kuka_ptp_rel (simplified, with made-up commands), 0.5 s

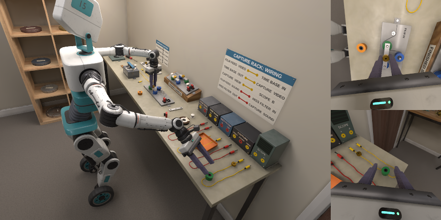R joints 53 93 -70 81 -137 47 76, 432 -806 69, 38 -67 -63, -87 -49 0, 64. L joints 87 10 -81 65 83 -96 -20, 546 41 68, 0 0 -100, 97 26 0, 25. Torso joints 350. Base. Camera -90 -1221 818, 43 70 -57, 87 -48 7

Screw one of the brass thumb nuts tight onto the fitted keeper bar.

L: PTP_REL {A1 -0.01, A2 -0.01, A3 0.03, A4 -0.06, A5 -0.02, A6 -0.03, A7 -1.09}
L: GRIP(34.3)
